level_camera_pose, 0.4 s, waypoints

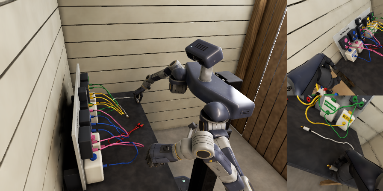R -31 987 1574, 1 100 -9, -99 0 -11, 3, tips 15 33 124, 16 58 126, 6 45 63, -10 43 56, -22 42 51. L 58 627 554, -17 96 21, 95 22 -20, 12, tips 15 -28 124, 16 -66 125, 6 -44 75, -10 -40 66, -21 -39 59. Base. Camera 1014, 1 51 86, 100 -2 0
R492747644501600491401500489003t500500500i500500500m500500500r500500500l500500500 L515657389483596521595522480012t500500500i500500500m500500500r500500500l500500500 B500500500

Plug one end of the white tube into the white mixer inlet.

R490748613504600492409500459000t503515495i503484494 L515657389483596522595522480012r500500499l501500499
